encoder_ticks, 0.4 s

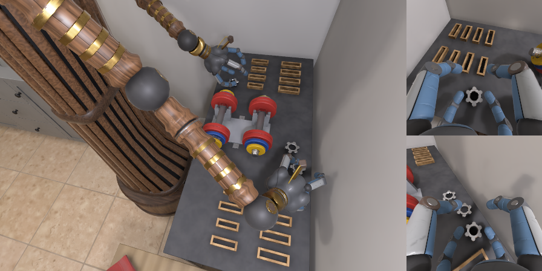R joints -20 28 66 56 29 -78 24, 757 -197 878, 45 68 -58, 42 -73 -53, 84, tips 0 -52 179, 52 0 178, 0 52 179, -52 0 179. L joints -48 -37 15 109 -39 -49 -150, 461 274 875, 72 20 -67, 65 -55 53, 84, tips 0 52 179, 51 0 179, 0 -52 179, -52 0 179. Torso joints 629. Base. Camera 583 -547 1621, -21 50 -84, 96 26 -9
1815,2364,2801,2685,2383,1156,2327,84,0,-52,179,52,0,178,0,52,179,-52,0,179,1497,1631,2220,3284,1601,1495,340,84,0,52,179,51,0,179,0,-52,179,-52,0,179,629,0,0,2048

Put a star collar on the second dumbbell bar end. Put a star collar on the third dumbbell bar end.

1826,2376,2809,2662,2375,1168,2363,84,0,-51,179,52,0,179,0,52,179,-52,0,178,1497,1631,2220,3284,1601,1495,340,84,0,52,180,51,0,179,0,-52,179,-51,0,179,629,0,0,2048
